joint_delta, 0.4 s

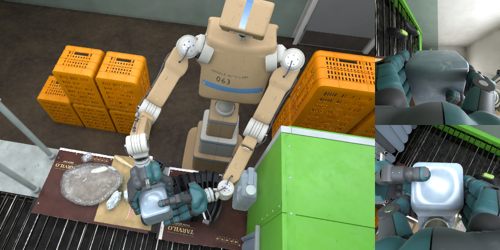R joints 49 31 84 42 -101 81, 707 -274 381, 46 24 -86, 44 -90 -1, 117, tips 0 -74 180, 43 69 184, 14 69 184, -14 69 184, -43 69 184. L joints 51 -10 44 -92 43 -89, 733 -218 342, 44 -90 0, -1 -1 100, 136, tips 0 82 182, 43 -81 184, 14 -81 184, -14 -81 184, -43 -81 184. Torso joints 687. Camera 980 -105 1480, -50 -7 -86, -16 99 2

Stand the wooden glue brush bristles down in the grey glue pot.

R500500499499499500526t500487500i500513500m500513500r500513500l500513500 L500500501503500503485t500482504i500508502m500509502r500509502l500509502
